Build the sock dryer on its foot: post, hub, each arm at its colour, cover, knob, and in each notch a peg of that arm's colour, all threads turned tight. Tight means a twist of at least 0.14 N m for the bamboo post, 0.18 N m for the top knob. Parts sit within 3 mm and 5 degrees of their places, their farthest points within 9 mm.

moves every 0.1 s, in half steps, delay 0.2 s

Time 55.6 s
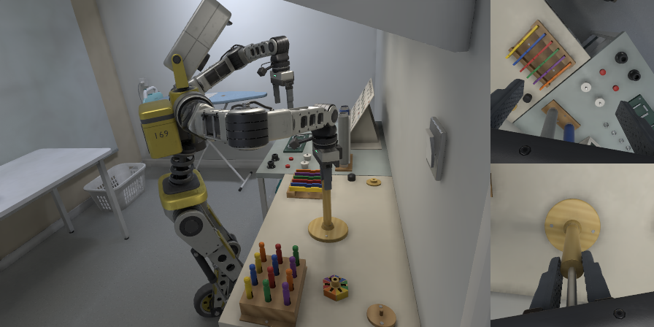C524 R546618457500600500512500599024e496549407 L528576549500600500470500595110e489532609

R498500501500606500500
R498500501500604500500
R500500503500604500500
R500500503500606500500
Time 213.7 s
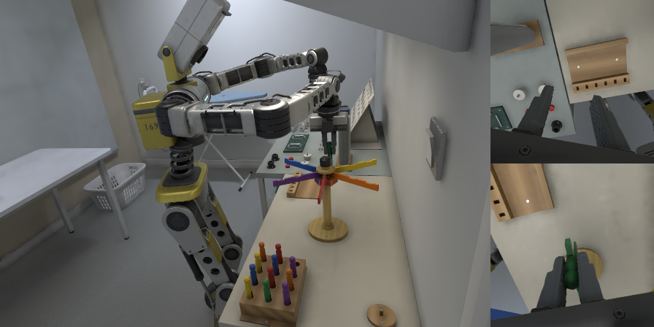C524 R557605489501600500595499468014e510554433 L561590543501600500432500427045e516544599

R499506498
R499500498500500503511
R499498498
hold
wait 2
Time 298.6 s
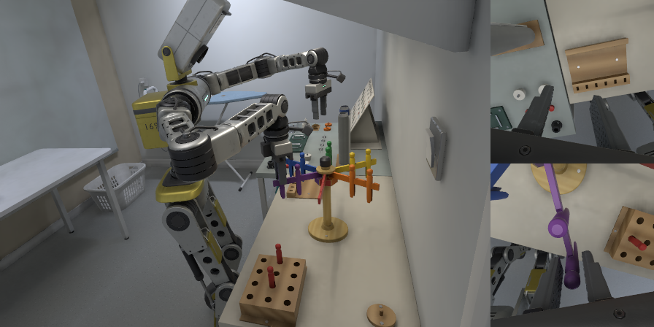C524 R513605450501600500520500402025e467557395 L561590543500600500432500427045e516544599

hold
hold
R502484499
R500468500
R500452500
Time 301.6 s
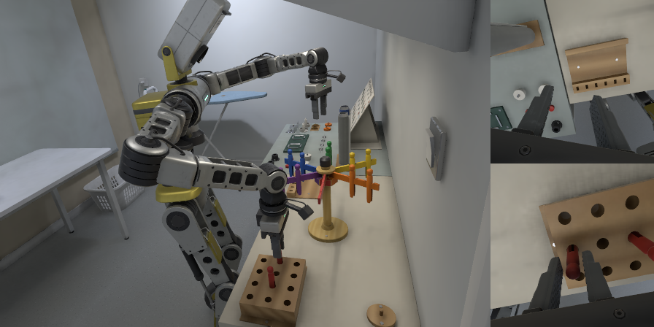C524 R505641415500600500469500405025e445555391 L561590543500600500432500427045e516544599

R500500500
R500500500500500500475
hold
hold
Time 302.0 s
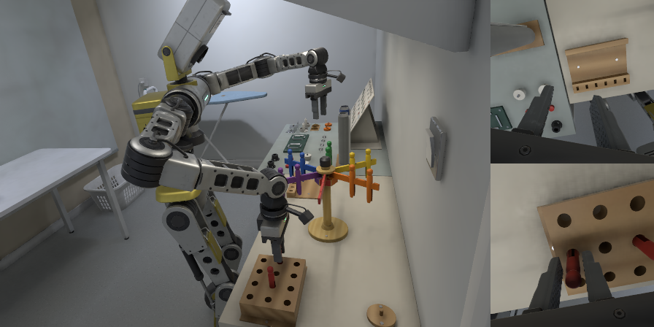C524 R505642415500600500469500405020e445555391 L561590543500600500432500427045e516544599

hold
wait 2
R500486500
R500466500
R500440500
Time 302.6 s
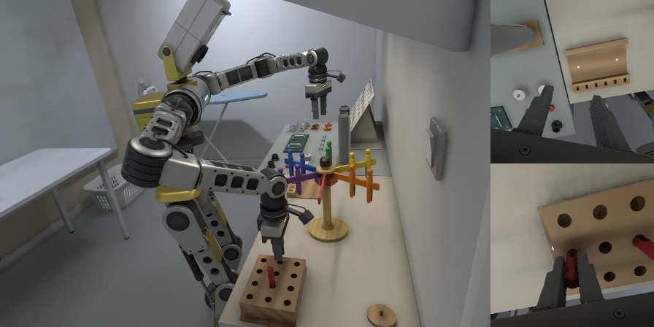C524 R505641415500600500469500405014e445554391 L561590543500600500432500427045e516544599

R500420500500498500500
R503404503500486500500
R509398508500468500500
R522396513500442500500
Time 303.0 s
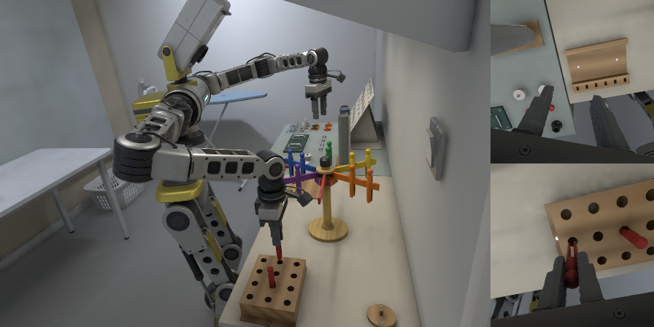C524 R505625415500600500473500404014e440551391 L561590543500600500432500427045e516544599

R534400521501418502500
R547408531500408503500
R558416538498406501500
R569428544500406500500
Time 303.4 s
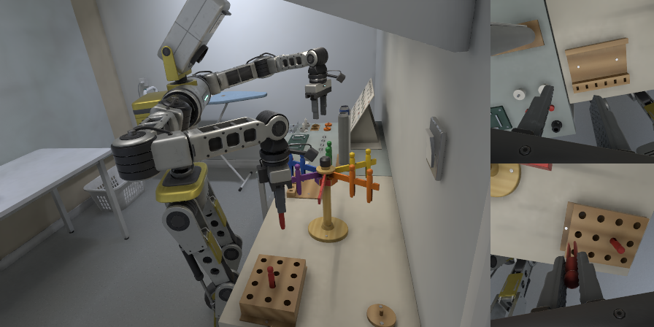C524 R512603419500600500527500404014e446552391 L561590543500600500432500427045e516544599

R574438548500406500500e602510519
R577450551500410500500e605502529
R577460551500420500500e596498534
R569476544500444500500
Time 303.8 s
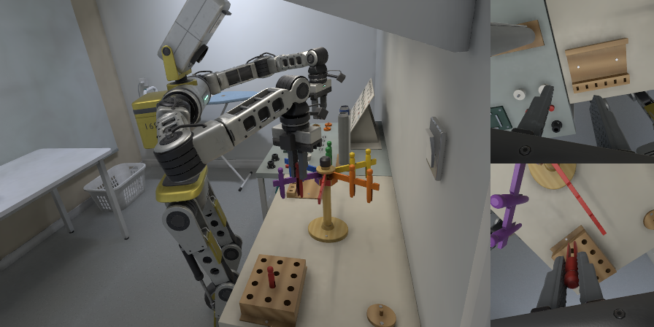C524 R527589429500600500582500443014e467554395 L561590543501600500432500427045e516544599

R554490536500470500500
R531504521499488498500e531492515
R512512508e504490502
R503510500502500499500
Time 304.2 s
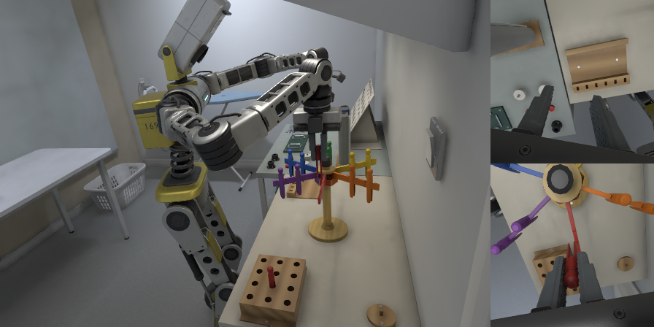C524 R539586437500600499595500469014e481554401 L561590543500600500432500427045e516544599

hold
hold
hold
R499508498
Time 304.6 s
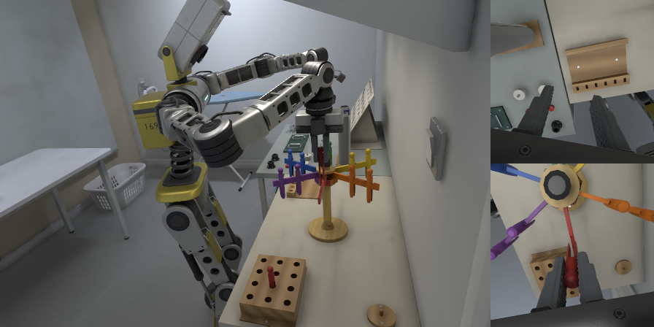C524 R539587437500600500595500469014e480553401 L561590543500600500432500427045e516544599

R500518497500502500500
R500528497
R500532500
R500536500
R500542500
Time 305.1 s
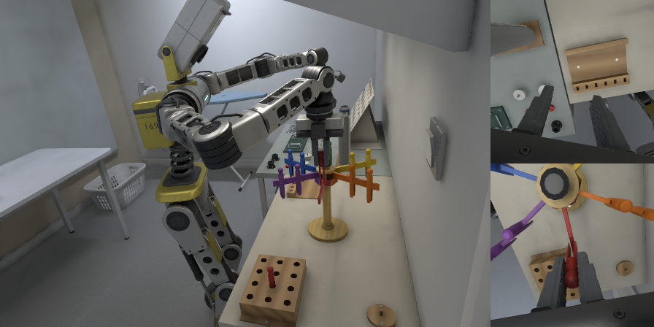C524 R539591437500600500595500468014e479555400 L561590543500600500432500427045e516544599

R500550500
R500550500
R499544498
R499536498
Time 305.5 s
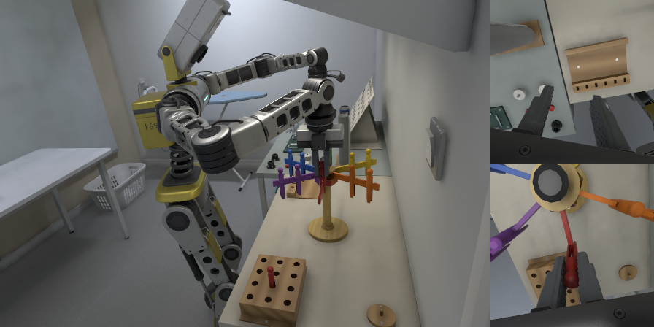C524 R539599437501600500595499468014e478557400 L561590543501600500432500427045e516544599

R499530498
R499526498
R499518498
hold
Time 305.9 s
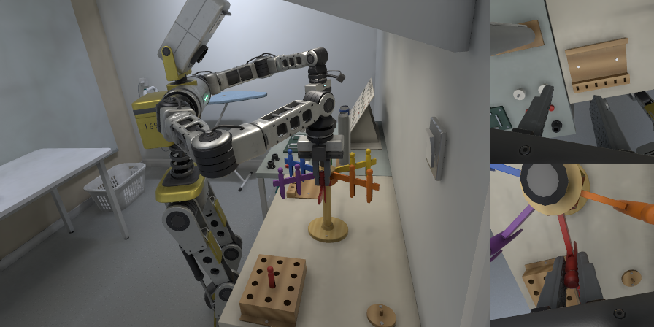C524 R539605437501600500595499468014e478559400 L561590543500600500432500427045e516544599

hold
R499512498
R499508498
R500502500
R500500500498500501511
R499498498
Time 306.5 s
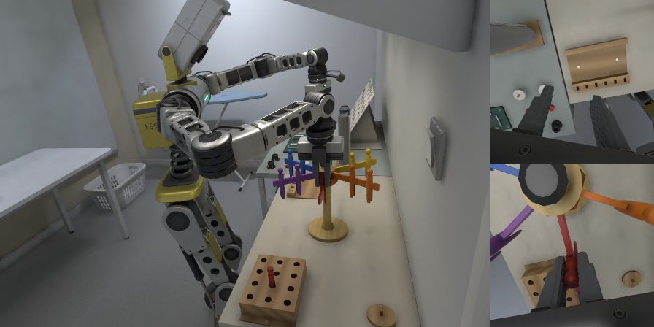C524 R539605437501600500595499468014e478559400 L561590543500600500432500427045e516544599

hold
R500498500
hold
hold
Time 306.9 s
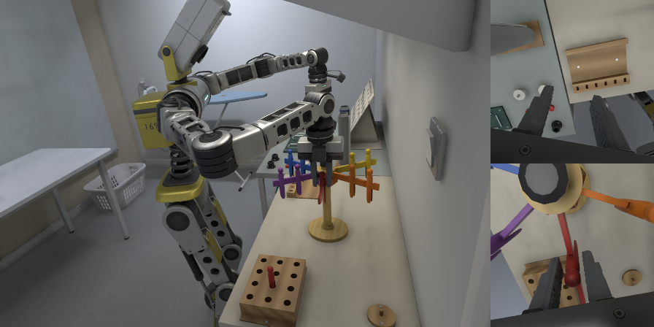C524 R539605437500600499595500468025e478559400 L561590543500600500432500427045e516544599

R500486500
R500470500
R501454502
R500448500
R495458494
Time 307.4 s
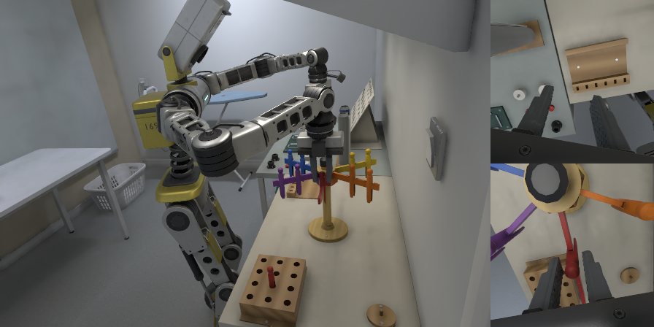C524 R539599437500600500595499468025e479557400 L561590543500600500432500427045e516544599

R484476484500502500500
R467490467500512500500
R451498447500528500500
R434508430501552502500
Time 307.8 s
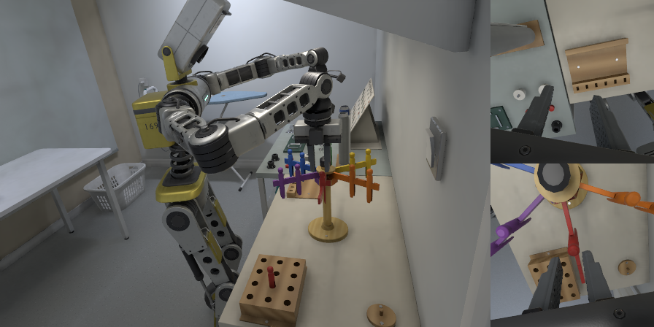C524 R536592433501600499593499465025e475555398 L561590543500600500432500427045e516544599

R423516421501574502500
R418526415500586500500
R416534416500588500500
R419546419500588500500
